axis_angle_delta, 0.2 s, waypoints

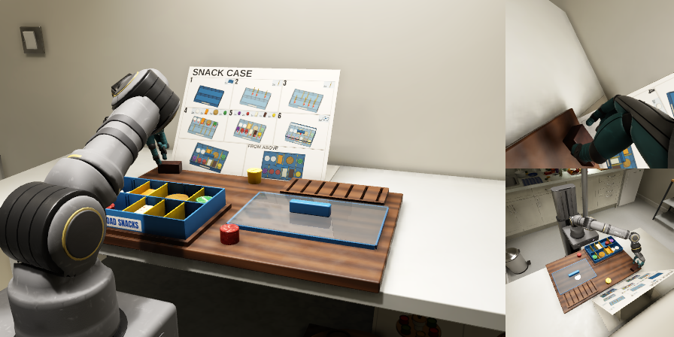R 642 210 56, 5 -19 -98, 97 24 0, 21, tips 12 16 105, 12 63 105, 6 36 63. Base. Camera -365 -441 406, 88 35 -31, 36 -93 -2

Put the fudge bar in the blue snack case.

position: 0.0 0.0 -0.8; rotation: 0.98 0.02 0.19 0.1; gripper: 1.5; thumb: 0.0 0.3 0.0; index: 0.0 -0.5 0.0; middle: 0.0 0.0 0.0
